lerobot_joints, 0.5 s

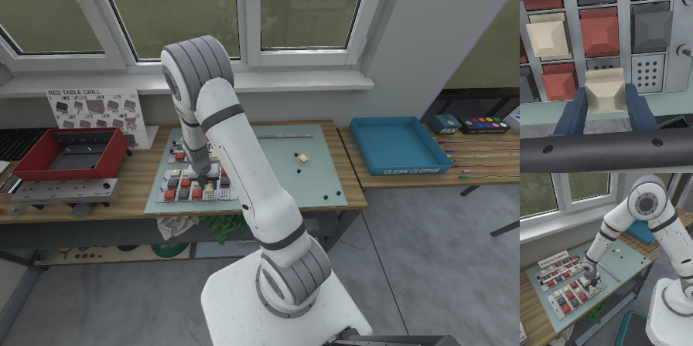R joints -10 40 116 0 24 35, 523 82 73, 0 0 -100, -41 -91 0, 39. Torso joints 549. Base. Head -27 52. Camera -9 116 793, 55 -28 -79, -46 -89 0
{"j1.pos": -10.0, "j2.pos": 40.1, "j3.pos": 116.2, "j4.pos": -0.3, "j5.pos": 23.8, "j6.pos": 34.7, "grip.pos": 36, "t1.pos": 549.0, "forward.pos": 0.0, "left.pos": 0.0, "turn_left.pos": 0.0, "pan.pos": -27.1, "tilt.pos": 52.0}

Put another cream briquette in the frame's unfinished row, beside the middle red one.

{"j1.pos": -10.2, "j2.pos": 40.7, "j3.pos": 115.9, "j4.pos": 0.5, "j5.pos": 23.4, "j6.pos": 34.2, "grip.pos": 28, "t1.pos": 549.0, "forward.pos": -0.1, "left.pos": 0.0, "turn_left.pos": 0.0, "pan.pos": -27.1, "tilt.pos": 52.0}
